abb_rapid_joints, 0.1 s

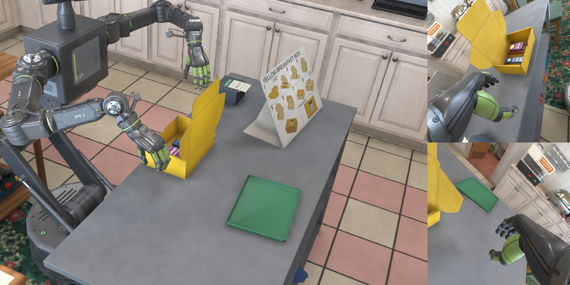R joints 83 58 -66 92 70 -72 25, 581 -318 1017, 5 0 -100, 99 13 5, 41, tips 15 19 124, 21 75 125, 4 74 125, -12 75 122, -28 77 109. L joints 91 78 -80 117 99 -63 -6, 421 272 991, -1 -1 -100, -71 70 0, 78, tips 38 -12 123, 23 -103 124, 4 -106 126, -14 -106 119, -30 -102 104. Torso joints 375. Base. Camera 1173 -1337 1946, -30 76 -58, 90 42 8
T_ROB_R: MoveAbsJ [82.6,58.3,-65.7,92.1,69.7,-71.6,24.9], vmax, fine, tool0;
T_ROB_R: g_MoveTo 40.5;
T_ROB_R: Set_thumb [15.2,19.0,124.2];
T_ROB_R: Set_index [21.1,74.7,125.1];
T_ROB_R: Set_middle [4.0,74.3,125.4];
T_ROB_R: Set_ring [-12.5,74.6,121.9];
T_ROB_R: Set_little [-27.6,76.7,108.9];
T_ROB_L: MoveAbsJ [90.8,78.5,-80.1,117.5,99.4,-62.7,-5.6], vmax, fine, tool0;
T_ROB_L: g_MoveTo 78.2;
T_ROB_L: Set_thumb [38.2,-11.6,123.2];
T_ROB_L: Set_index [22.7,-103.3,123.7];
T_ROB_L: Set_middle [4.3,-106.4,125.5];
T_ROB_L: Set_ring [-13.6,-106.3,119.5];
T_ROB_L: Set_little [-30.4,-101.6,103.8];
Set_torso [374.9];
Set_base [0.0,0.0,0.0];

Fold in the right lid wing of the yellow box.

T_ROB_R: Set_thumb [15.2,19.1,124.2];
T_ROB_R: Set_index [20.9,74.8,125.1];
T_ROB_R: Set_middle [4.0,74.6,125.4];
T_ROB_R: Set_ring [-12.6,74.4,122.0];
T_ROB_R: Set_little [-27.4,76.5,109.4];
T_ROB_L: g_MoveTo 92.4;
T_ROB_L: Set_thumb [48.5,-11.5,120.7];
T_ROB_L: Set_index [24.7,-118.8,117.6];
T_ROB_L: Set_middle [4.3,-122.7,120.5];
T_ROB_L: Set_ring [-15.6,-121.6,113.4];
T_ROB_L: Set_little [-33.3,-108.3,99.4];
Set_base [0.1,-0.3,0.0];
